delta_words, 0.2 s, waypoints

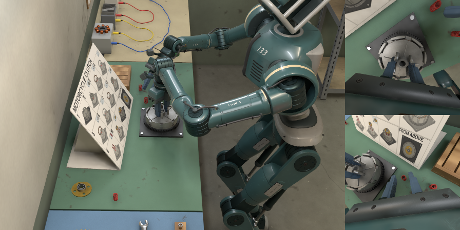R -67 1170 1598, -47 73 -50, -72 1 69, 32. L -7 1172 1457, 0 100 0, 70 0 72, 34. Base. Camera 1236, 2 63 77, 100 -3 0

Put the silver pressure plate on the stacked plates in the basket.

R left 1 down 6 near 2 tipaway 0 L up 7 tipaway 0 open 7
